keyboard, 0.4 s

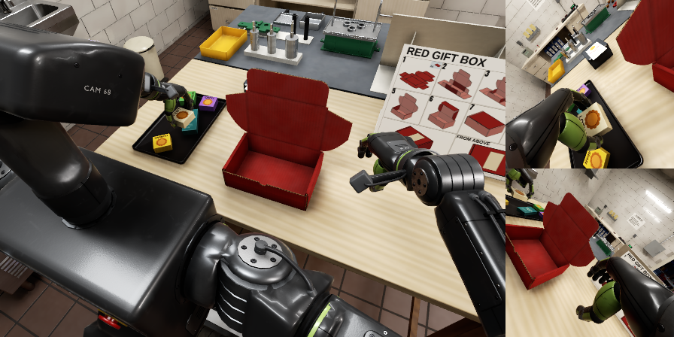R 214 485 386, 0 97 26, -7 -26 96, 61, tips 15 9 124, 21 85 125, 4 85 125, -13 85 121, -28 87 109. L -250 578 693, 0 100 0, -46 0 -89, 51, tips 15 -12 124, 24 -78 126, 6 -77 125, -10 -41 57, -22 -41 52. Base. Camera 1549, -4 77 64, 100 5 0

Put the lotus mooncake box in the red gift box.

L> d77 r6 s78 q2 x14 ring 0 -2 0
